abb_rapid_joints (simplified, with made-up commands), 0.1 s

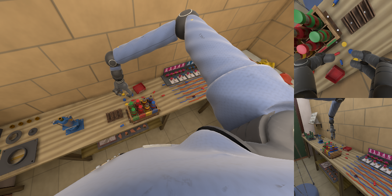R joints 88 16 -112 101 -69 -6 118, 673 38 996, -1 0 -100, 55 84 -1, 41, tips 0 -33 159, 15 31 160, -15 31 160. Torso joints 945. Base. Head -15 57. Camera 127 -22 1747, 52 -14 -84, -26 -97 0
MoveAbsJ [87.8,15.5,-111.6,100.7,-68.8,-5.9,117.6], v10, fine, tool0;
g_MoveTo 41.0;
Set_thumb [0.0,-32.8,158.9];
Set_index [15.2,30.8,160.0];
Set_middle [-15.2,30.7,160.1];
Set_torso [944.7];
Set_base [0.0,0.0,0.0];
Set_head [-14.9,56.9];

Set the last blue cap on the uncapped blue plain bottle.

MoveAbsJ [86.1,13.3,-112.8,93.7,-66.8,-5.5,116.9], v400, fine, tool0;
Set_index [15.2,31.0,159.9];
Set_middle [-15.2,30.8,160.0];
Set_torso [935.9];
